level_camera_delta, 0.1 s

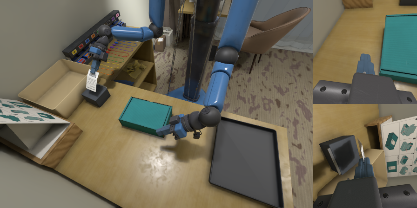R -396 525 625, -38 60 -70, -28 -80 -53, 0. L -31 587 269, -84 54 1, 22 34 91, 0. Base. Camera 1543, -6 81 58, 100 8 0

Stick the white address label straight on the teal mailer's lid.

R539507474494499502499 L491498512520475494500 B500500500
